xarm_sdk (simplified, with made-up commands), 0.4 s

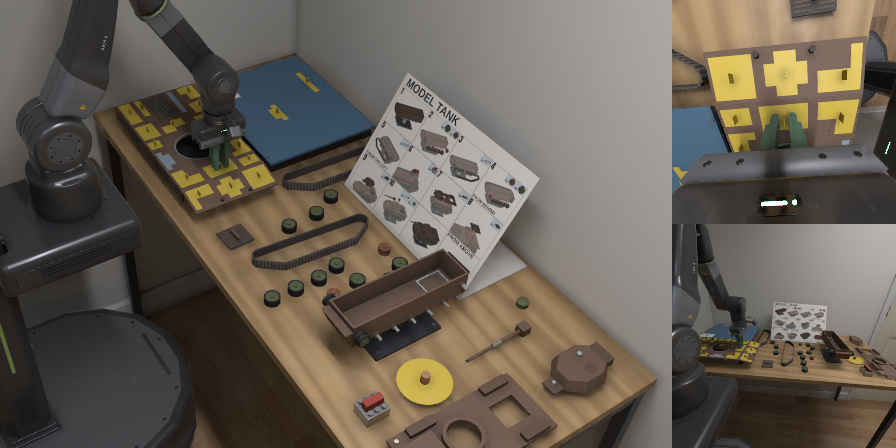R 392 -64 875, 0 1 -100, -100 1 0, 13. Base. Camera -302 -1422 2102, 44 58 -68, 82 -56 5
arm.set_servo_cartesian([391.9, -64.0, 875.4, 179.8, 0.5, -90.6])
arm.set_gripper_position(100)
base.move(0.0, 0.0, 0.0)

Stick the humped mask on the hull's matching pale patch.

arm.set_servo_cartesian([391.9, -64.0, 877.8, 179.8, 0.5, -90.6])
arm.set_gripper_position(132)
base.move(0.2, 0.0, 0.0)
